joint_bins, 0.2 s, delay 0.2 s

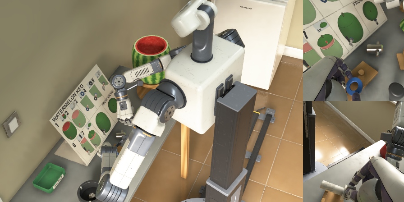R joints 51 7 -78 73 91 -84 -68, 373 65 130, -19 -17 -97, -67 74 0, 0, tips 16 38 124, 17 53 125, 6 45 63, -10 43 55, -22 42 50. L joints -2 52 -45 103 26 -24 45, 385 205 19, -6 -34 -94, -98 18 0, 19, tips 17 -22 106, 17 -70 108, 6 -43 66, -10 -40 59, -21 -40 54. Torso joints 919. Base. Camera -601 969 1593, 49 -52 -70, -76 -65 -5

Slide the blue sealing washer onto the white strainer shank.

128 128 128 128 128 128 128 0 128 128 128 128 128 128 128 128 128 128 128 128 128 128 128 127 135 133 142 130 119 132 45 128 128 128 128 128 128 128 128 129 128 128 128 128 128 128 128 128 128 128
